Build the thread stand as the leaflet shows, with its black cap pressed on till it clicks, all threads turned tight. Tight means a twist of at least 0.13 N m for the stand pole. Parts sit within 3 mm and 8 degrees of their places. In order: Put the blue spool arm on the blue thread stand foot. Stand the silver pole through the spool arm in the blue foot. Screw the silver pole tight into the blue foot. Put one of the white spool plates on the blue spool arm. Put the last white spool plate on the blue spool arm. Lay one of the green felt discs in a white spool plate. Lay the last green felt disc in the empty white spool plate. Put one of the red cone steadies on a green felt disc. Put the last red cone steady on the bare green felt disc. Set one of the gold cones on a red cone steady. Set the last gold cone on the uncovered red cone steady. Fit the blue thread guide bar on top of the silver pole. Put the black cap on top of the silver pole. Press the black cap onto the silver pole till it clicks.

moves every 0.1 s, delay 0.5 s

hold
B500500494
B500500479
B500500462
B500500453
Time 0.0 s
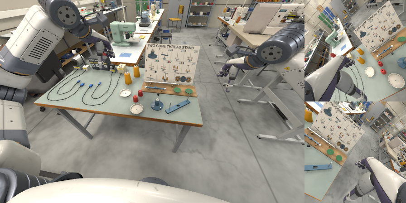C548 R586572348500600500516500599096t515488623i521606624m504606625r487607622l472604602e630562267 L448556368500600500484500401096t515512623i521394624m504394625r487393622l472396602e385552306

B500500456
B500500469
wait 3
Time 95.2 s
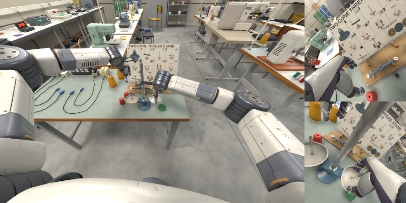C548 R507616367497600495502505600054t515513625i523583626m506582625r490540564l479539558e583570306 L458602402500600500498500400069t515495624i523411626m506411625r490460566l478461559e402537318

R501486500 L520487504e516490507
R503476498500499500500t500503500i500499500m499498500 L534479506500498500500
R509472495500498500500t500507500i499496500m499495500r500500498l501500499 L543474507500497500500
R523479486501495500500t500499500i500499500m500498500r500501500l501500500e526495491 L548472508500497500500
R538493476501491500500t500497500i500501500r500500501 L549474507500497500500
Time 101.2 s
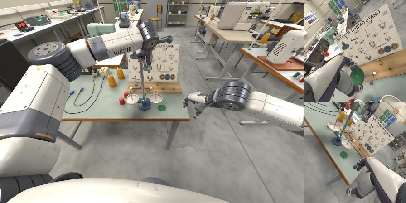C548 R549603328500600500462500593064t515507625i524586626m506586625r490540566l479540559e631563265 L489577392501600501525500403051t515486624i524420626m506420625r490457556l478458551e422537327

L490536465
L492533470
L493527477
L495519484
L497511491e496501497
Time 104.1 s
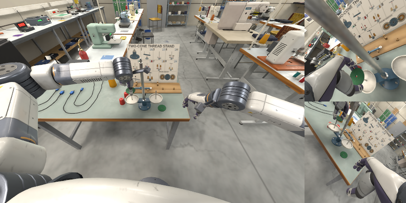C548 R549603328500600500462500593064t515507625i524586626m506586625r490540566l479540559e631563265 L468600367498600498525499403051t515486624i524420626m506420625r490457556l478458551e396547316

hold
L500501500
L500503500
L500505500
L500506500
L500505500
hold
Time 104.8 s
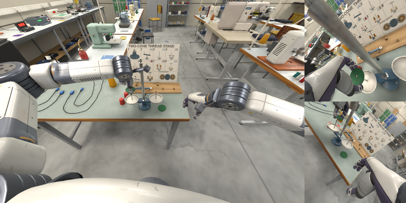C548 R549603329500600500462500593064t515507625i524586626m506586625r490540566l479540559e631563265 L468599367498600498525499403051t515486624i524420626m506420625r490457556l478458551e396547316

hold
hold
hold
L500499500
L500497500
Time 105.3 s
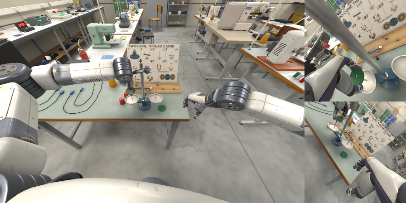C548 R549603329500600500462500593064t515507625i524586626m506586625r490540566l479540559e631563265 L468601367498600499525499403051t515486624i524420626m506420625r490457556l478458551e396548316

L500496500
L500495500
L500496500
hold
hold
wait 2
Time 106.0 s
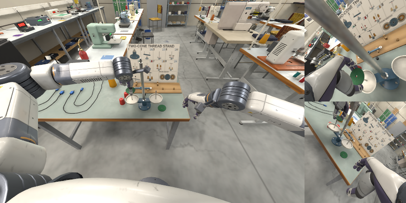C548 R549603328500600500462500593064t515507625i524586626m506586625r490540566l479540559e631563265 L468600367498600498525499403051t515486624i524420626m506420625r490457556l478458551e396547316

L500501501
L499501501
L499502501
L499503500
L500504500
L500504500
L500503500
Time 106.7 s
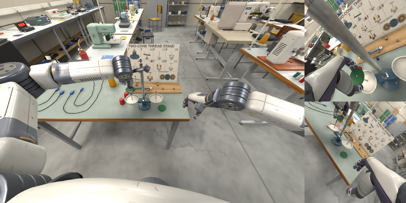C548 R549603329500600500462500593064t515507625i524586626m506586625r490540566l479540559e631563265 L468599368498600498525499403051t515486624i524420626m506420625r490457556l478458551e396547316

L500502500
hold
hold
hold
L500512500
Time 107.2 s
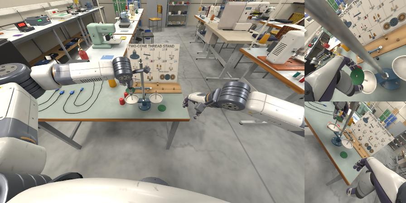C548 R549603329500600500462500593064t515507625i524586626m506586625r490540566l479540559e631563265 L468601368498600498525499403051t515486624i524420626m506420625r490457556l478458551e396548316

L500524500e501507501
L500531500t501489498i500506499m500506499
L500529500t500494499i500505499m500505499
L500522499t500501500i501500500m500499500r500501502l501501501
L500514499t499513502i500491501m500491501r500502506l501501503
L500506500t499520502i500486501m500486502r500501506l501502507
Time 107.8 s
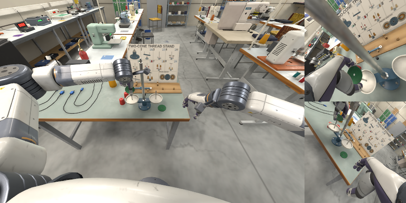C548 R549603329500600500462500593064t515507625i524586626m506586625r490540566l479540559e631563265 L468604368498600498525499403039t515478624i523424625m506424625r490457556l478458551e396549316

Li500489500m500489501r500502507
Lt500509500m500494500r500501505
Lr500501503l500500502
hold
Lr500500501l500501501
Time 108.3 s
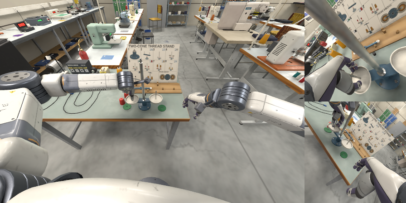C548 R549603329500600500462500593064t515507625i524586626m506586625r490540566l479540559e631563265 L468616367498600498525499403049t515484624i523419626m506420625r490459561l479460555e397554316

hold
Rt500498500i499503500m500495499
Rt500492501i496507501m499478490
Rt501489501i495514500m499465472
Rt501488500i495513499m500466460
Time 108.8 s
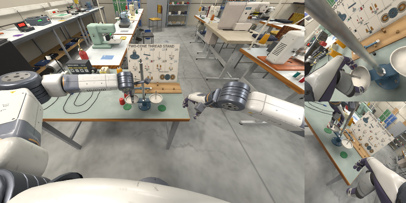C548 R549603329500600500462500593064t515507625i524586626m506586625r490540566l479540559e631563265 L468616367498600498525499403064t515492624i524414625m506414625r490460566l479461559e397554316

Rt500488498i495508498m502482463
Ri497505498
Ri498503499
Rm500500497
hold
R499501501500501500500t500510501i500495501 L500499500
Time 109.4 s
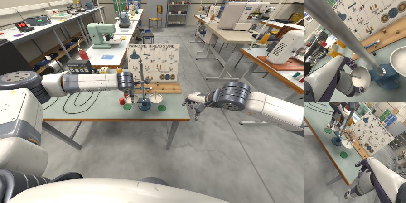C548 R549603329500600500462500593065t516494625i518602625m506546590r490540566l479540559e631563265 L468616367498600498525499403064t515493624i524414625m506414625r490460566l479461560e397554316

R496504504500504501500t500516500i500489501 L500494500
R492508509499508501500t500515498i500486500 L500486500
R487512515499513501500t500511492i500487493 L500475500
R483515519500517502500i500493495 L499467500e497483498
R480517521500519502500t500503499i500497500 L497468500501497497500
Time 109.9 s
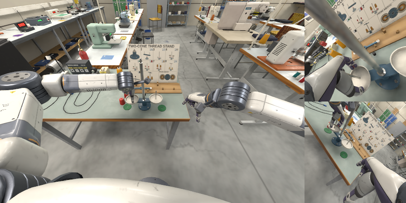C548 R549603329500600500462500593071t515488623i515605624m506544575r490540566l479540559e631563265 L468616367498600498525499403064t515493624i524414625m506414625r490460566l479461560e397554316

R479518521500520502500t500507500i500492498m500499498r500500498l500500499 L494474500503494493500t500495500i500506500m500505500
R479517520500519502500t500500499i500498496m500499500r500500499l500499500 L491485501505491490500
R479517520500519502500t499499498r500500501 L489493501507490488500i500505500m500505500
R479517521501519502500t500497498m500500501r500500501l500500501 L488496499509490489500t500496500i500505500m500505500
R479518521501520503500 L487494498511491490500t500496500i500505500m500505500
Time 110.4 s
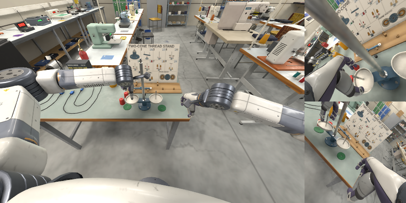C548 R544607334498600499479500598042t515508618i515586620m506544574r490540566l479540559e626567273 L468606367498600499525499403064t515493624i524414625m506414625r490460566l479461560e396550316

R479518520501519503500 L486495495512491491500t500496500i500505500m500505500
R479517520501519502500 L485498491512492492500t500496500i500505500m500505500
R479517520501519502500 L485506488511492491500t500496500i500505500m500505500
R480517519501519502500e465506516 L487517487510491489500t500496500i500504500m500505500
R483515516501516501500e470496516 L492531487509491489500t500496500i500504500m500505500
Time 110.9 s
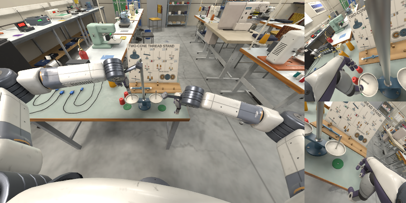C548 R532617347493600501518500598039t515509616i515584617m506543574r490540566l479539560e607577290 L464597368516598512541505409050t515487625i524422625m506421625r490460566l479461560e387550308

R487511512501513501500e476492514 L495543487509492490500t500495500i500504500m500505500
R491507508501509501500e484492510 L498550488509493491500t500495500i500504500m500505500
R495504505501505501500e491494506 L500550489508493491500t500495500i500504500m500505500
R498502503e495496503 L502544491507494493500t500495500i500504500m500505500e507523503
R499501501500501500500 L502535493505495495500t500495500i500504500m500505500e508519504
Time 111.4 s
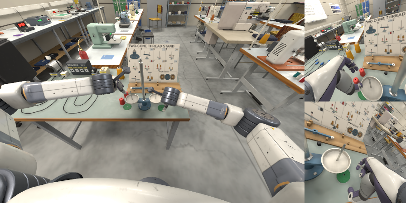C548 R522627357490599505551501586040t515509616i515584617m506543574r490540566l479539560e589581300 L457601364529589535556513418036t515481625i524429625m506429625r490460566l479461560e378557299

L502523496503497497500t500495500i500504500m500505500e506513503
L500515498502498498500t500495500i500504500m500505500
L500507499t500495500i500505500m500505500
Lt500495500i500505500m500505500
L500501500t500495500i500505500m500505500
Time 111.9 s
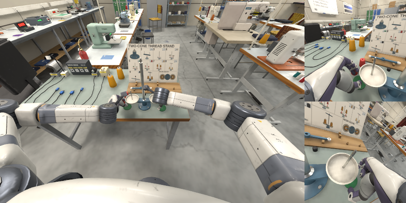C548 R518630361489599508560500580040t515509616i515584617m506543574r490540566l479539560e584578303 L457624359537578551568515428022t515473625i524436625m506437625r490460566l479461560e380569298

Lt500495500i500505500m500505500
Lt500494500i500505500
Lt500494500i500505500
Lt500498499i500501499m500501499
Lt500493497i499504498m500504498r500500499l500500499
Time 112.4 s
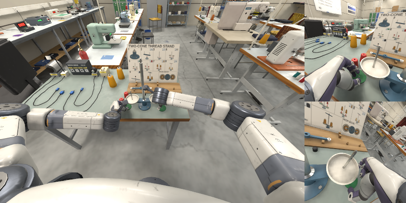C548 R518630361490599508561500579040t515509616i515584617m506543574r490540566l479539560e584578303 L457630358538576554570515430008t515466625i524442625m506444626r490460566l479461560e381571298

R500501500 L500500501t501486495i498507498m499507497r500500497l501500498
R500505500 L502502506t501486495i498507498m499506497l501500497
R500510500 L504504512t500496499i500502499m500502499r500500497l501499497
R500515500 L506505514t500498499m501501499r500500497
R500518500 L505505512r500500497l500500498
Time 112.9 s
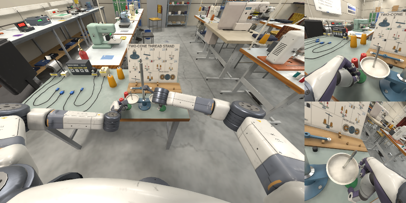C548 R518630361490599508561500579040t515509616i515584617m506543574r490540566l479539560e584578303 L457630358538576553570515430000t515459624i524448625m506449625r490460566l479461560e381571298

R500516500 L503504507r500499498l500499498
R500511500 L501504502i499502500
R500508499 L500503501l500499500
Rt500499501 L500503501
hold
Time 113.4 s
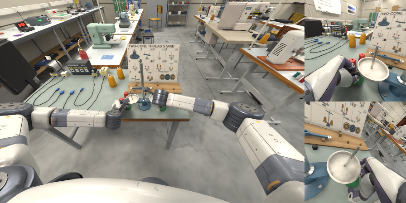C548 R518634361490599508561500579040t515509616i515584617m506543574r490540566l479539560e583581302 L459632362538576553570515430000t515458624i524449625m506450625r490460562l479460556e383573300

Rt500498502
Rt500498502
hold
Rt500497502
hold
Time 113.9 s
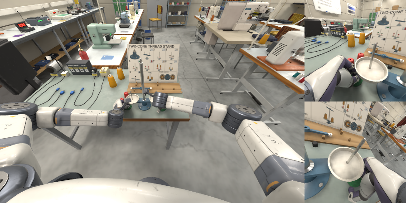C548 R518637361489599508561500580039t515510615i515585617m506543574r490540566l479539560e583582302 L459633364538576554570515430000t515458624i524449626m507450625r490459560l479459554e384574301

L500501502
Rt500497502 Lm499501500
L500501502
hold
Rt500496502 L500502501500500500500m500502499
hold
R500509499t500504493i500495493 L499502500
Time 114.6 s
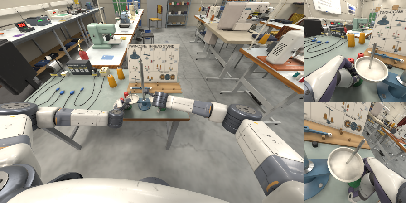C548 R518636361489599508561501579039t515510616i515584617m506543574r490540566l479539560e583581302 L459633364538576554570515430000t515458624i524449626m507450625r490459560l479459555e384574301

R500511499 L498501497
R500511500t500505493i500496493 L496501493
R501507501t501505496i501496497 L495501489e495497495
Rt500502502i500498501 L493501485e493496493
Rt499503502i500496501m500500498r500500498l500500498 L492501484
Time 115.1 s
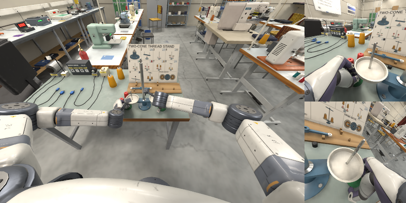C548 R518637361489599507561501580038t515510615i515583615m506543574r490540566l479539560e583582302 L459633364538575554570515430000t515458624i524449626m506450625r490459560l479459555e384574301

Rm500500497r500500497 L493502486
Rm500500497l500500497 L495501489
Rm500500497r500501498 L497501492
hold
hold
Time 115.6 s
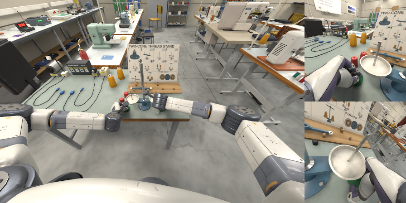C548 R518638361489599508561500580033t516514609i515579610m506543574r490540566l479539559e583582302 L456633358538575554570515430000t515458624i524449626m506450625r490459560l479459555e381573298

L500501501
hold
hold
hold
hold
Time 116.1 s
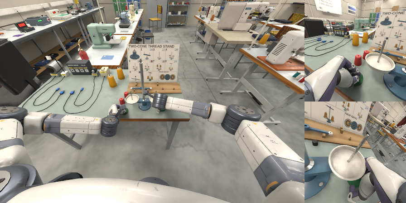C548 R518638361489599508561500579033t516514609i515579610m506543570r490541563l478539556e583582302 L454633354538576554570515430000t515458624i524449626m506450625r490459560l479459555e379573296

hold
hold
hold
hold
hold
